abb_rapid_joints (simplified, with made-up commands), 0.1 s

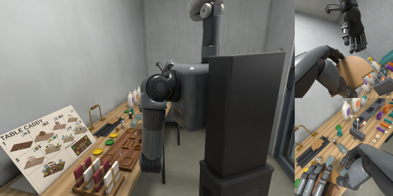R joints 65 36 -47 99 73 -78 91, 585 76 295, -36 62 -70, 87 -5 -48, 29, tips 17 24 123, 26 70 125, 6 70 124, -15 70 121. L joints -14 11 -21 119 -61 -14 59, 557 143 239, 87 -4 -49, -49 13 -86, 85, tips 18 3 124, 28 -98 124, 6 -97 124, -17 -91 121. Torso joints 684. Base. Camera -465 385 545, 94 -23 -27, -25 -97 -6
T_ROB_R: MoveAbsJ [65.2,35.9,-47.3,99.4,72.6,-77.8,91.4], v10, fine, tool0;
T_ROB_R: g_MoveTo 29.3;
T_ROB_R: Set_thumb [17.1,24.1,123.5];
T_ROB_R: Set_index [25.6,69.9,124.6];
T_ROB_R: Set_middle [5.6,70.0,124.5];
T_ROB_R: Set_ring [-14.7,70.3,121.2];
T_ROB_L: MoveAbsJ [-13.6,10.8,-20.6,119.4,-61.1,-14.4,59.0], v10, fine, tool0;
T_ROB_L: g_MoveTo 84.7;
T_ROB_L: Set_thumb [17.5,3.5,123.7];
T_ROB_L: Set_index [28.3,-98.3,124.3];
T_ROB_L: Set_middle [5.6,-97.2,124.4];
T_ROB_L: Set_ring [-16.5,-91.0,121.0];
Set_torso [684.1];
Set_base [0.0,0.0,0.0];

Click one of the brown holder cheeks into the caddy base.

T_ROB_R: MoveAbsJ [65.2,35.9,-47.4,99.3,72.6,-77.8,91.5], v10, fine, tool0;
T_ROB_R: Set_thumb [17.1,23.8,123.5];
T_ROB_R: Set_index [25.6,70.3,124.7];
T_ROB_R: Set_middle [5.6,70.4,124.2];
T_ROB_R: Set_ring [-15.0,70.2,121.3];
T_ROB_L: MoveAbsJ [-13.6,11.0,-20.7,119.6,-60.9,-14.6,59.0], v10, fine, tool0;
T_ROB_L: g_MoveTo 69.7;
T_ROB_L: Set_thumb [18.7,-25.5,124.7];
T_ROB_L: Set_index [26.3,-79.0,126.1];
T_ROB_L: Set_middle [5.6,-88.4,124.4];
T_ROB_L: Set_ring [-16.1,-91.6,121.0];
